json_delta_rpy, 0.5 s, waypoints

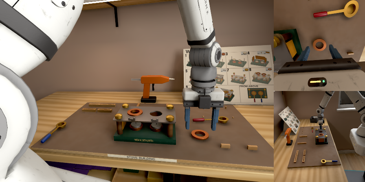R 492 -229 54, 0 0 -100, 14 -99 0, 68. Base. Camera -13 -204 329, 90 33 -30, 32 -94 -6

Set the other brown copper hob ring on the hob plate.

{"arm": {"position": {"x": 0.4, "y": -0.7, "z": -22.4}, "rotation": {"roll": -0.2, "pitch": -0.1, "yaw": -0.3}, "grip": 0.25}, "base": {"forward": -0.1, "left": 0.0, "turn_left": 0.0}}
